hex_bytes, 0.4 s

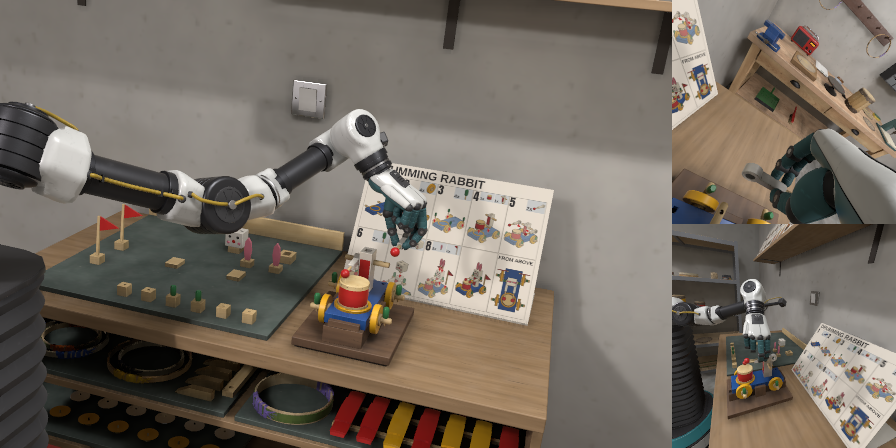R 170 482 1373, 3 100 -3, 93 -3 -37, 7, tips 15 34 124, 24 55 125, 6 57 125, -10 42 56, -22 42 51. Base. Camera 690, 3 32 95, 100 -9 0

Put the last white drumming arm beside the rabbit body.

8037F78C6800800800FFF800800800800800800800800800800800800800800800800800800
